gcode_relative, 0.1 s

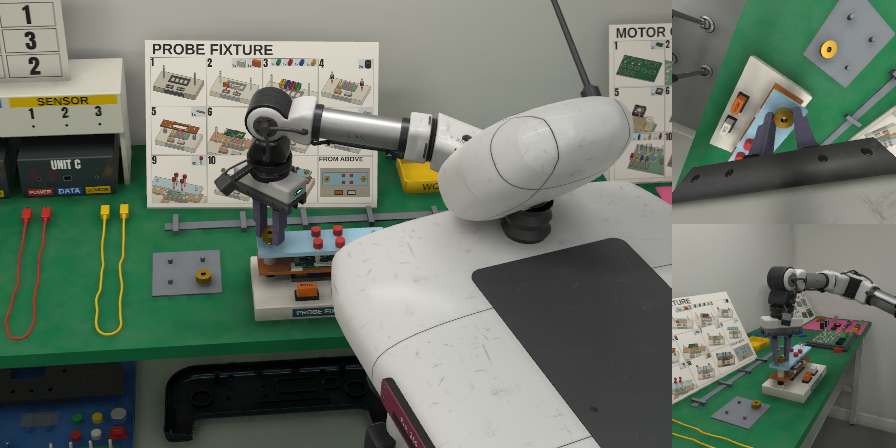R 725 100 115, 2 0 -100, 85 53 1, 25. Camera -642 568 1205, 74 -32 -60, -37 -93 3

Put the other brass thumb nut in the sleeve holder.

G91 G1 X0.1 Y-0.6 Z0.0 A0.1 B0.0 C8.7 S21.8
